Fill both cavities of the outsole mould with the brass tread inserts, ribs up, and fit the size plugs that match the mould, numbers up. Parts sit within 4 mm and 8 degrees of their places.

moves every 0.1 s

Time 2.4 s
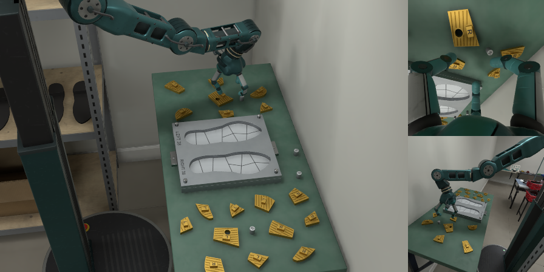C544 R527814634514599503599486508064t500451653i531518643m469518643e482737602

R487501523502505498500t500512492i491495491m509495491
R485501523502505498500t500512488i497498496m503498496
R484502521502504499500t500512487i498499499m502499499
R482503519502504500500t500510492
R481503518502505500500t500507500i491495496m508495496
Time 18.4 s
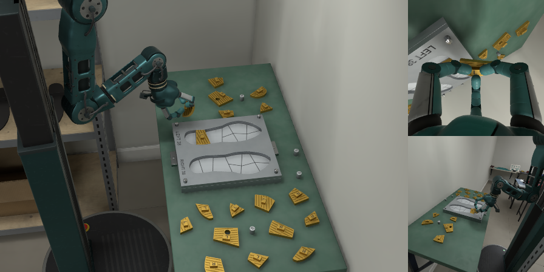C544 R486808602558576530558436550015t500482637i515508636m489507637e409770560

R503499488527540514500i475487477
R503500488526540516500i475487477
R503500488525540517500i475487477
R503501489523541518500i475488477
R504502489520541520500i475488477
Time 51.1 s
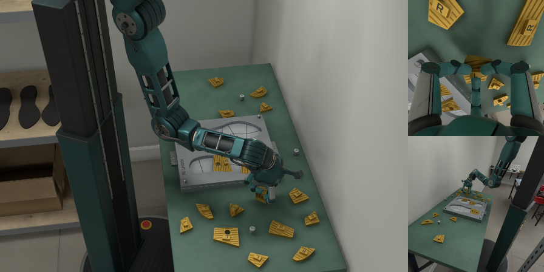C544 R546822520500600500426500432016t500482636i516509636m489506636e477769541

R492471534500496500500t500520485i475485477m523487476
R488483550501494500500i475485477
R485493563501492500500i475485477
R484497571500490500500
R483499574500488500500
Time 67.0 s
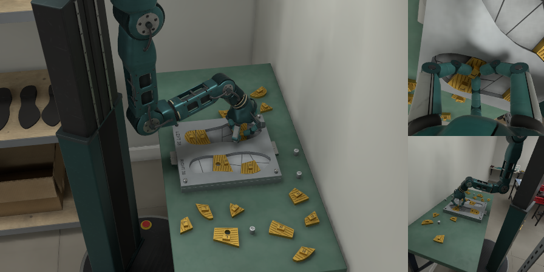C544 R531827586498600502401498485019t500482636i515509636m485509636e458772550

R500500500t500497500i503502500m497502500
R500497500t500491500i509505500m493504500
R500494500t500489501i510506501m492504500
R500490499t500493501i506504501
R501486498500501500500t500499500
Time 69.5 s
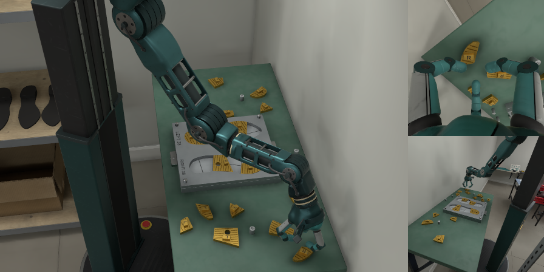C544 R569822475499600501442499581038t500472636i524514637m476514636e503755525

R508509482
R504509491499501499500
R501508496
R500505499
R501502500
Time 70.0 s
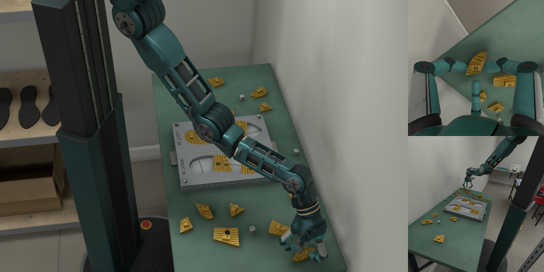C544 R571826471500600500443500582038t500472636i524514637m476514636e507751520

hold
hold
R500501500
hold
R500500500
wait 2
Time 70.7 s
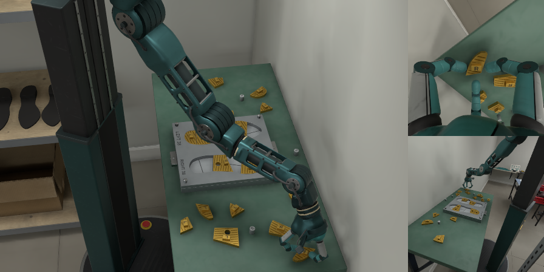C544 R571826471500600500443500582038t500472636i524514637m476514636e507750520

R499506501t500503500i497499500m502499500
R499513501t500505500i496497500m504498500
R500514500i496497500m504498500
R500510500t500504500i495497500m504498500
R500506500t500503500i495497500m504497500
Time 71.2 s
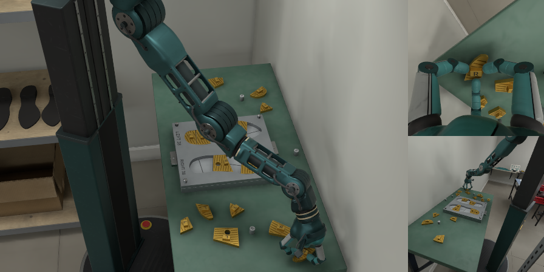C544 R571831471500600500443500582028t500477636i519511637m480511636e509748519

R500503500t500503500i495497500m504498500
R500501500t500503500i495497500m504497500
Rt500504500i500500499m504497500
Rt500504500m504497500
Rt500500499i499499499m501500499
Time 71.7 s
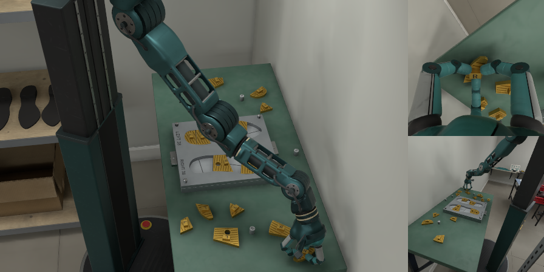C544 R571832471500600500443500582018t500482637i516509636m486508637e510748519

Rt500507495i488493493m510494492
Rt500513490i481489486m517490485
Ri482490486m518489485
Rt500514490i482489485m518489484
Ri481489485
Ri481489484m519489483
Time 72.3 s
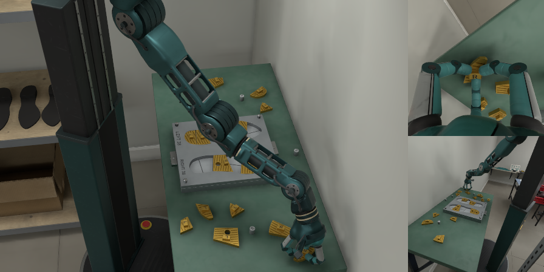C544 R571832471500600500443500582016t500482636i513508636m486508636e510748519

R500498500t500515489i480488483m520488483
R500490500m520488482
R500479500500501500500t500516488i479488482
R499470503500504500500i479488481m521487480
R498465507500509500500t500517486i478487479m522487479
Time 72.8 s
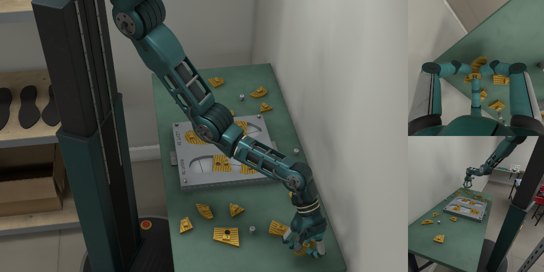C544 R570823472500600500447500585016t500482636i513508636m486508636e507752521

R496470514500519500500t500519485i476486477m524486477
R494479521501529500500
R492490527501538500500
R492495531500545499500m524485476
R491498534500549497500
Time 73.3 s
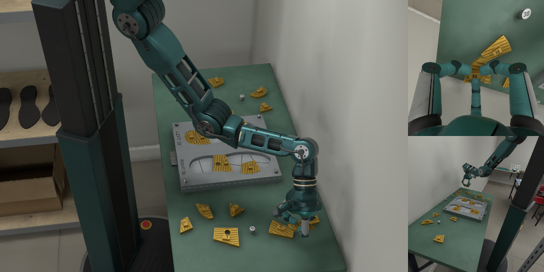C544 R567815485503600500507500600016t500483637i513508636m486508636e506755529

R490497535499550494500
R489495534499549489500
R488493533499547483500
R488492532501543477500
R488491531503540472500
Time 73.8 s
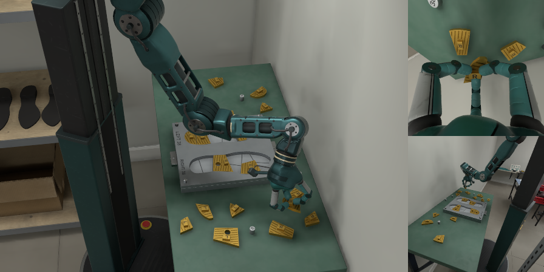C544 R563812503529595488577484562016t500483637i513508636m486508636e499761539

R488492530507538469500
R488492529511536469500t500519484m523485476
R489494530518535472500m523485476
R490496532525535476500m523485476
R490498533531534482500m523485476
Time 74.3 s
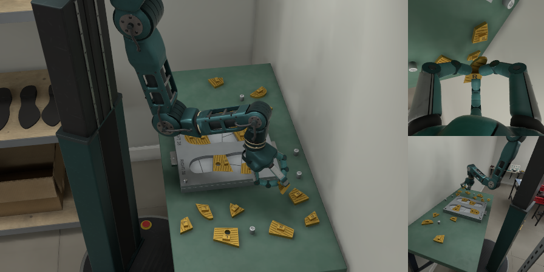C544 R558808519562576480577436494016t500483636i513508636m486508636e476770546

R490499534534534487500m523485476
R490501534536534495500m523485476
R490502534537534501500m523485476
R492504532535534509500m523485476
R493506531531534516500m523485476
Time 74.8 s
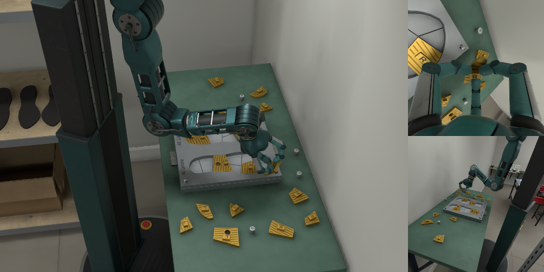C544 R553809537553584491546463419016t500483637i513508636m486508636e470771548

R494507530526534521500m523485476
R495509529522534524500m523485476
R495510529517534523500m523485476
R494511528512534521500m523484476
R493510526508531516500m523484476
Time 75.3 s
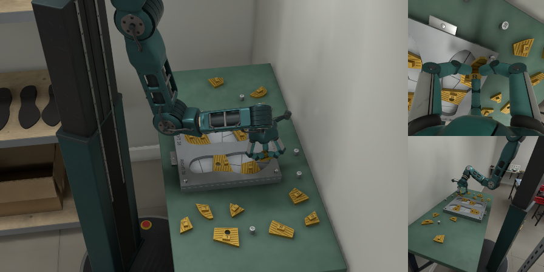C544 R550815553514599501492502400016t500483637i513508636m486508636e476770547

R494508523505528512500m523484476
R495507518502522509500m523484476
R496507512501516506500m523484476
R497506507500510503500m523484476
R499505503500505502500m523484476
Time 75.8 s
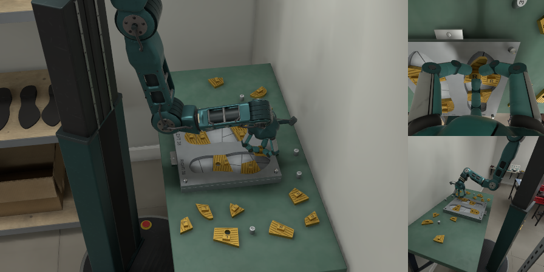C544 R547819560501600501461502408016t500483637i513508636m486508636e475770549

R500503501m523484477
R500502500m523484477
R500501500m523484477
Rm523484477
R500500500m523484477
Rm523484477
Rm523484477
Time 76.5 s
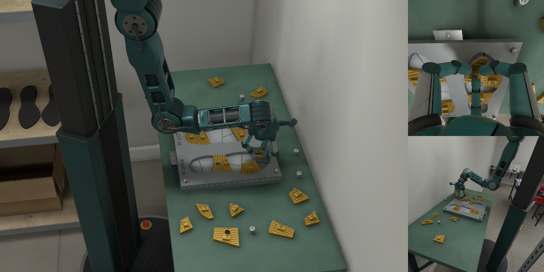C544 R547820560501600501461501408016t500483637i513508636m486508636e475770550

Rm523484477
Rm523484477
Rm523484477
R500500500m523484477
R500505500501500500500m523484477
R500511500502500499500m523484477
R500511500m523484477
R500508500m523484477
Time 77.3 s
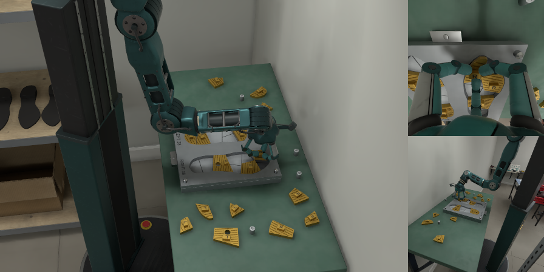C544 R548824560502600503461503408016t500483637i513508636m486508636e474770549

R500505500m523484477
R500505500m523484477
R500504500m523484476
R500502501m523484476
Rm523483476
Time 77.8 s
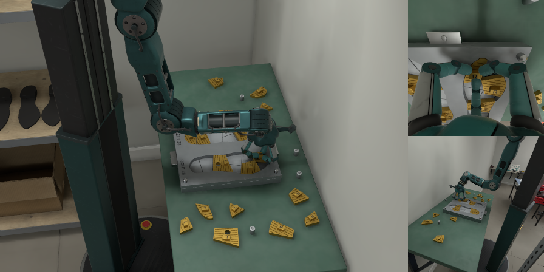C544 R548827560502600503461503408016t500483637i513508636m486508636e474770549

R500500500m523483476
Rm523483476
Rm523483476
Rm523483476
Rm523483476
R500500500t500515488i481489484m518487483
Rt500505496i493496495m507495495
R501501500t500499500i500500501m500500501
Rt500498500i501501500m499501500
Rt500498500i502501500m498501500
R500500500t500497500i502501500m498501500
R500499500t500495500i506503500m495503500
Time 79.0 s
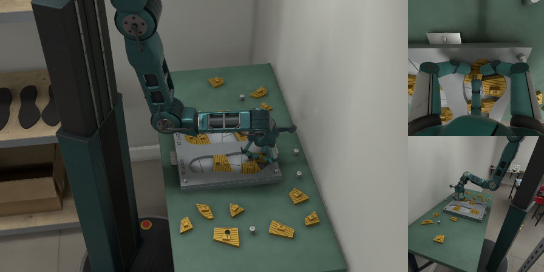C544 R548827560502600503461503408021t500479637i515509636m484509636e474770549

R500495500t500495500i507504500m493504500
R500492500m495503500
R499488499500499500500m498501500
R500485498500497499500
R500486494500489497500
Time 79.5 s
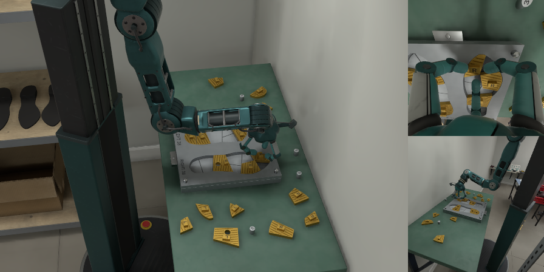C544 R548821560503600503464504407033t500475636i521512636m478512636e475770549

R500488489499480494500
R501490483497470490500
R501492480495463486500
R501492479492461481500
R500491480488461476500
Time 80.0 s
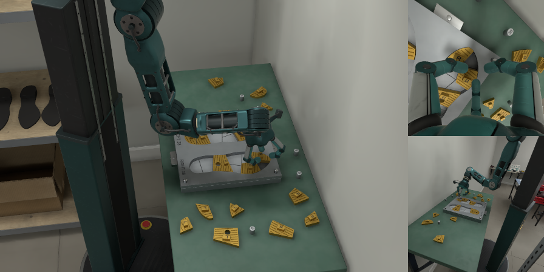C544 R549816550528596501524495403033t500475636i522512636m478512636e475770548

R501490481484462474500
R501491481479464475500
R504494481474465480500
R506496480470464485500
R509497480468464491500
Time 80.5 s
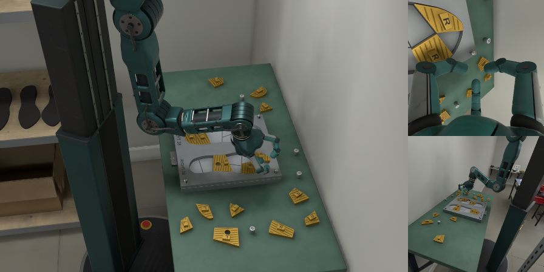C544 R551812539562578494567444451033t500475636i522512636m478512636e465771550

R511498480466464497500
R514499480466464503500
R515501480467464509500
R517502480470464515500
R518504480475464521500
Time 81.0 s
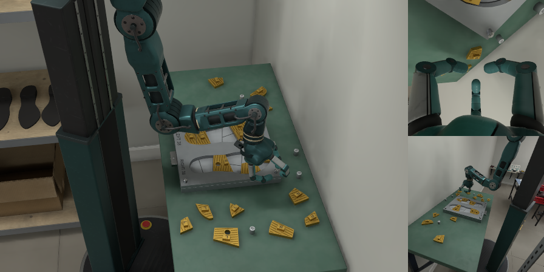C544 R558812528555583490579451536033t500475636i522512636m478512636e474770549

R519507481481464526500
R520509481486464530500
R521509480491462529500
R522508479494459527500
R523506478496456521500
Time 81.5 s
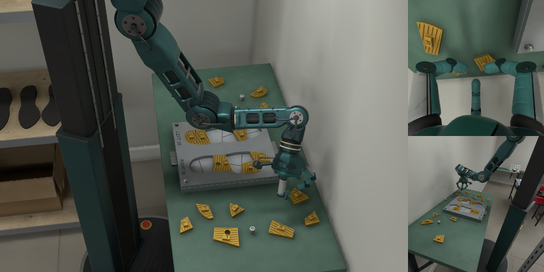C544 R567817517513599498544497590033t500475636i522512636m478512636e500761545

R524505477498454515500
R523506477499456509500
R521507478499459504500
R519507482500464501500
R517507484500469499500
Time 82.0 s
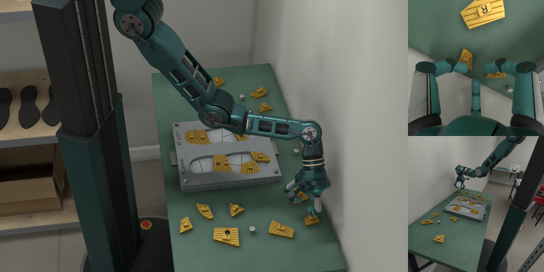C544 R578821505499600500472500596033t500475636i522512636m478512636e510755539

R513509488500476499500
R510510491500482499500
R506509495500490498500
R503508498500495498500
R501507500
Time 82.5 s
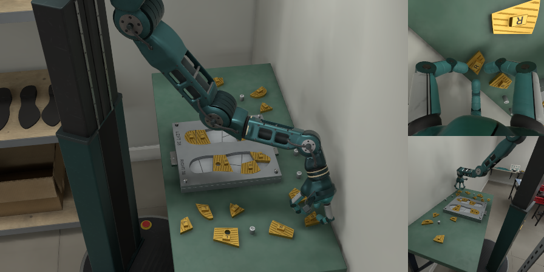C544 R581825502500600500450500586033t500475636i522512636m478512636e511754536

R500504500
hold
R500501500
hold
hold
hold
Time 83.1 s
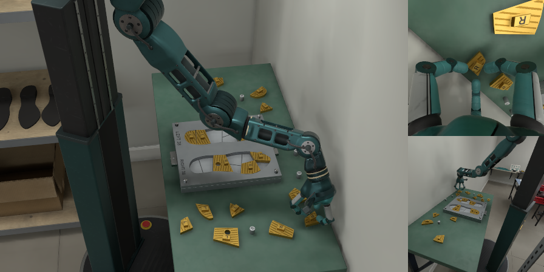C544 R581826502501600500450501587033t500475636i522512636m478512636e511753536

R499507500
R499513501501500501500
R499514501
R500510500
R500506500
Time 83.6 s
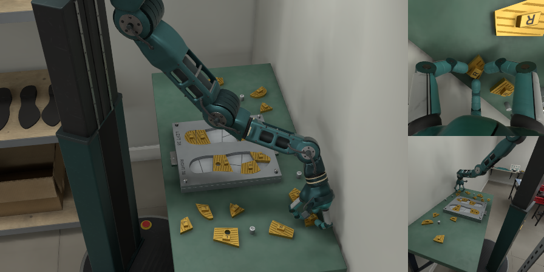C544 R581832502500600501450499587033t500475636i522512636m478512636e513752535

R501503500
R500501500
hold
hold
Rt500504500i498499500m502499500
Rt500506500i496498500m504498500
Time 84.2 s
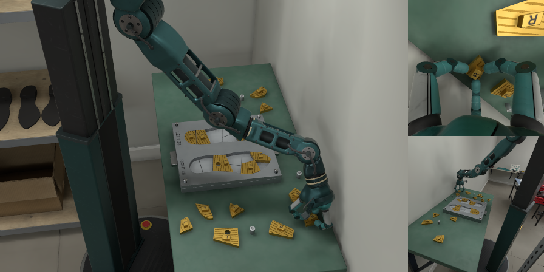C544 R581832502500600501450499587030t500477637i521512636m479512636e513751535

Rm504498500
Rt500504500i496498500m504498500
Rt500503500i496498500m504497500
Rt500503500i496498500m504497500
Rt500504500i501500500m500500499
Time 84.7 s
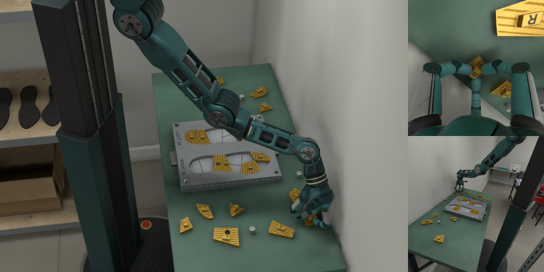C544 R581832502500600501450499587019t500483637i516509637m484509637e513751535

Rt500504500m499501499
Rt500501499i497498498m504498498
Rt500503497i491495495m510495495
Rt500506495i487493492m514492492
Rt500507494i488493492
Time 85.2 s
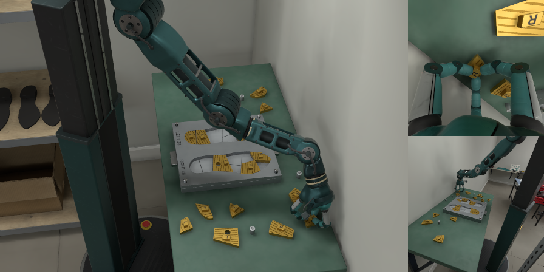C544 R581832502500600501450499587016t500485636i515509636m486508636e513751535

hold
R497500499
R494500498
R491500498
R490500498
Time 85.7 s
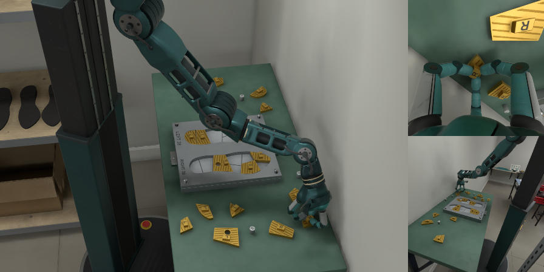C544 R578832501500600500450499587016t500485636i515509636m486508636e510753535

R491500499
R494500499
hold
hold
hold
R500499500t500504498i494497497m506496497
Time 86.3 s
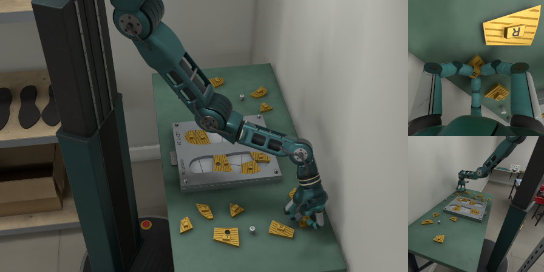C544 R576832501500600501450499587016t500485636i515509636m486508636e507756536

Rt500500499i499500500m501500500
Rt500499500i501500500m499500500
R500499500t500498500i502501500m498501500
Rt500498500i502501500
R500498500t500497499i503501499m498501499
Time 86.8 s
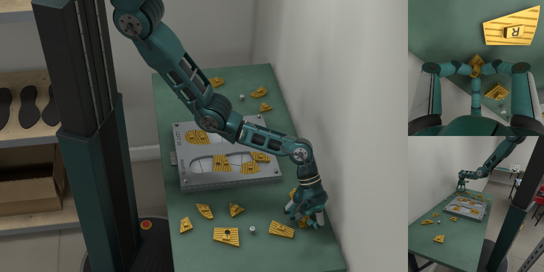C544 R576832501500600501450499587020t500482636i517510636m484509636e507756536

R500491500500501500500t500492500i507504500m493504500
R499484500500503500500t500492500m493504500
R495483502500510500500t500494501
R491487504500519500500m497502500
R487492505500530500500
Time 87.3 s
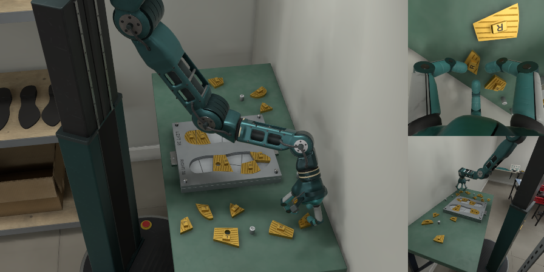C544 R574825502500600500464500593037t500473636i524514636m477513636e505757537

R483496506500540500500
R481498508500547499500
R480499508499550497500
R480497507499552493500
R481496507500551489500
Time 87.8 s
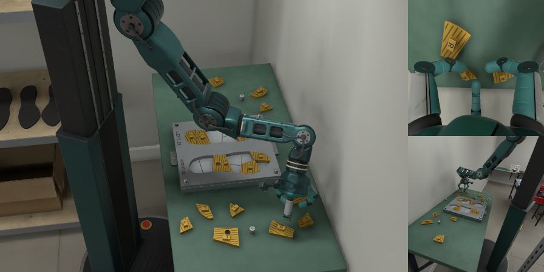C544 R565824506507600497545499589038t500473637i524514636m476514636e505758539

R482494507502548484500
R484493506502547480500
R486493505504545476500
R488493504507543473500
R489494504511543474500
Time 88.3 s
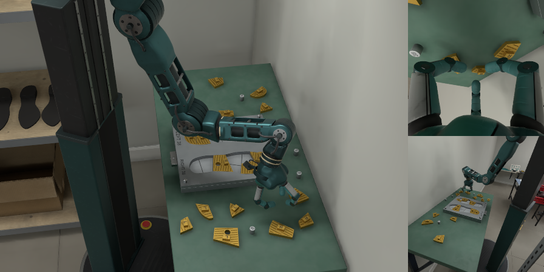C544 R558820509538591484591466525038t500473637i524514636m476514636e489766542

R492495502516543478500
R496498501521543483500
R499500500524543488500
R502501499526543494500
R504503497527543500500
